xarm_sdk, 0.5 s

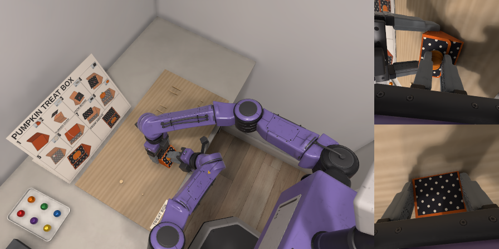R 577 -106 30, -20 -1 -98, 8 -100 0, 76. L 523 -111 50, 75 7 -65, -65 -7 -76, 18. Base. Camera 326 221 1074, 20 -42 -88, -83 -55 8
right.set_servo_cartesian([577.4, -105.6, 29.7, -179.9, 11.5, 4.5])
right.set_gripper_position(684)
left.set_servo_cartesian([523.0, -110.7, 50.3, -130.7, -0.4, -84.1])
left.set_gripper_position(165)
base.move(0.0, 0.0, 0.0)

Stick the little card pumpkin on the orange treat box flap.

right.set_servo_cartesian([576.4, -105.6, 29.9, -179.9, 11.7, 4.5])
right.set_gripper_position(632)
left.set_servo_cartesian([519.8, -110.3, 48.0, -125.2, -0.4, -84.2])
left.set_gripper_position(166)
base.move(-0.1, 0.0, 0.0)
